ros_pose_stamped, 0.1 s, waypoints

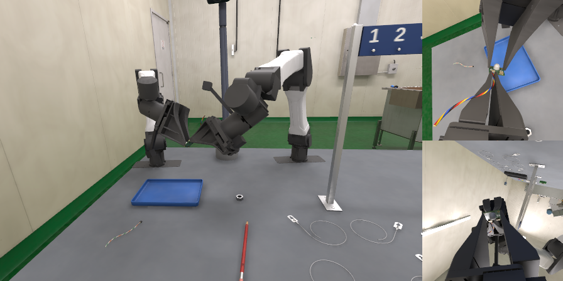R 330 -141 180, 57 78 -26, -80 45 -40, 24. L 346 -113 197, -13 -77 -63, -79 46 -40, 4. Camera 900 -64 369, -95 0 -31, 1 100 -3
right_pose: {position: {x: 0.3301, y: -0.1410, z: 0.1800}, orientation: {x: -0.502, y: 0.615, z: 0.152, w: 0.589}}
right_gripper: {position: 0.0237}
left_pose: {position: {x: 0.3457, y: -0.1130, z: 0.1971}, orientation: {x: 0.377, y: -0.820, z: 0.356, w: 0.242}}
left_gripper: {position: 0.0039}

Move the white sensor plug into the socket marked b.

right_pose: {position: {x: 0.3305, y: -0.1402, z: 0.1823}, orientation: {x: -0.502, y: 0.615, z: 0.152, w: 0.589}}
right_gripper: {position: 0.0145}
left_pose: {position: {x: 0.3459, y: -0.1122, z: 0.1996}, orientation: {x: 0.377, y: -0.820, z: 0.356, w: 0.242}}
left_gripper: {position: 0.0000}
